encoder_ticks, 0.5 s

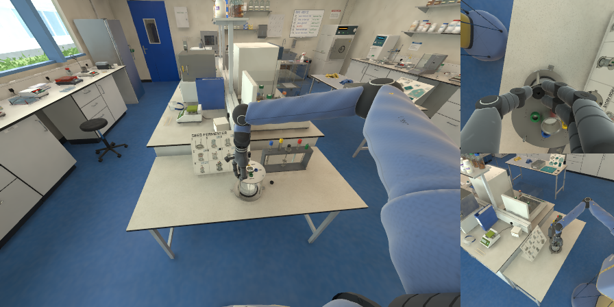R joints 96 34 -106 110 -76 1 155, 703 -134 1004, -1 0 -100, 98 18 -1, 16, tips 0 -21 177, 15 17 177, -15 18 177. Torso joints 820. Base. Camera 142 -16 1645, 76 -9 -65, -12 -99 0
3142,2435,839,3295,1179,2055,3810,16,0,-21,177,15,17,177,-15,18,177,820,0,0,2048

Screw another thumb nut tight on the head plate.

3179,2427,788,3299,1220,2070,3216,30,0,-28,176,15,25,178,-15,25,177,819,0,0,2048
